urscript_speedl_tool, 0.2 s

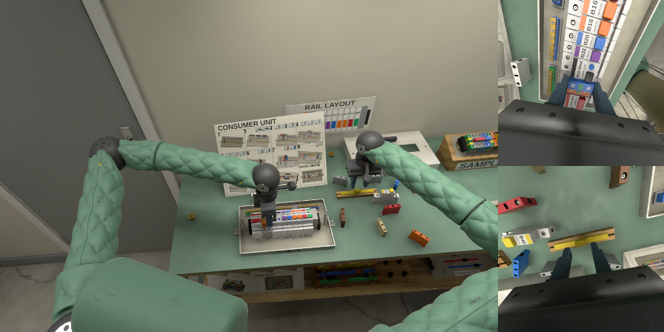R 328 922 721, 0 100 0, -100 0 -4, 37. L -17 902 589, 0 100 0, 4 0 -100, 44. Camera 992, -7 73 68, 100 10 0

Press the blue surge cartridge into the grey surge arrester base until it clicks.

speedl(in_tool([-0.002, -0.002, 0.003, 0.00, 0.00, 0.00]), a=5) # right
rq_move(170) # right
speedl(in_tool([0.001, -0.001, 0.003, 0.00, 0.00, 0.00]), a=5) # left
rq_move(119) # left
